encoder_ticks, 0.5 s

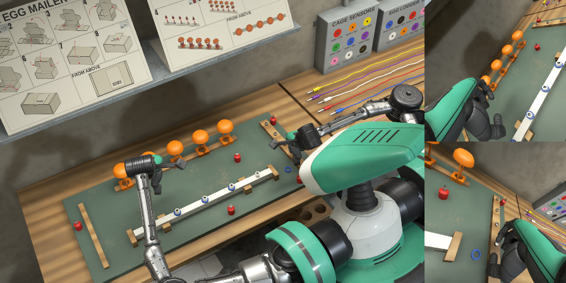R joints 115 39 -87 127 63 -104 105, 488 -81 60, 0 0 -100, 93 -38 0, 13, tips 17 27 106, 18 67 107, 6 43 74, -10 40 66, -21 39 59. L joints 96 78 -47 99 97 -84 -7, 543 366 180, 0 1 -100, -88 48 1, 19, tips 17 -23 106, 17 -70 107, 6 -43 74, -10 -40 66, -22 -39 59. Torso joints 110. Base. Camera -400 635 1306, 63 -31 -71, -51 -86 -9
3357,2493,1055,3488,2761,868,3239,13,17,27,106,18,67,107,6,43,74,-10,40,66,-21,39,59,3142,2933,1509,3178,3149,1090,1971,19,17,-23,106,17,-70,107,6,-43,74,-10,-40,66,-22,-39,59,110,0,0,2048

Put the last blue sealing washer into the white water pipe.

3366,2435,1000,3459,2757,879,3315,15,17,26,106,17,68,107,6,44,74,-10,40,66,-21,39,60,3142,2932,1508,3177,3148,1091,1972,19,17,-23,106,17,-70,107,6,-43,74,-10,-41,66,-21,-39,59,110,0,0,2048
